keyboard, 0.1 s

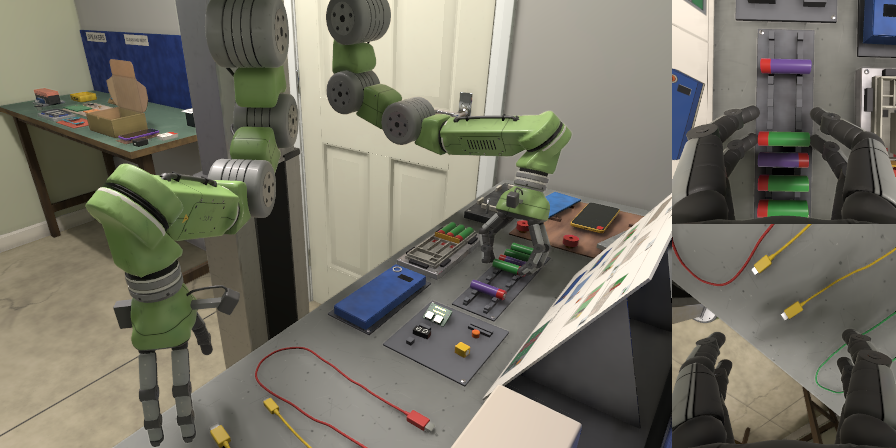R -210 454 473, 4 100 0, 10 0 -100, 126, tips 18 -74 147, 18 74 147, -18 74 147, -18 -74 147. L 324 496 829, -25 92 -30, -76 0 65, 56, tips 18 36 146, 18 -35 147, -18 -39 147, -18 40 147. Base. Camera 537, -1 44 90, 100 3 0

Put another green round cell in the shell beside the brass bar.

L> a1 r10 q1 z3 ring 0 -1 0
